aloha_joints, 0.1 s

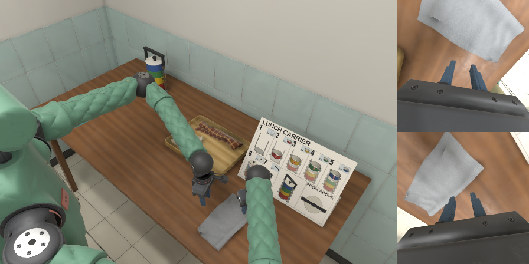R joints 84 47 -93 105 86 -82 -21, 765 -205 870, -1 5 -100, 98 -19 -2, 35. L joints 84 25 -97 113 79 -78 38, 638 -77 858, 4 -9 -99, -79 -62 2, 35. Torso joints 639. Base. Camera 277 -745 1931, 33 66 -68, 89 -45 -1
[1.469, 0.439, -1.689, 1.977, 1.371, -1.366, 0.655, 0.32, 1.462, 0.823, -1.622, 1.826, 1.495, -1.424, -0.374, 0.32, 0.639, 0.000, 0.000, 0.000]

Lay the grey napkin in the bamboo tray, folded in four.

[1.465, 0.432, -1.691, 1.959, 1.372, -1.359, 0.604, 0.32, 1.458, 0.831, -1.622, 1.837, 1.495, -1.420, -0.452, 0.32, 0.639, 0.000, 0.000, 0.000]
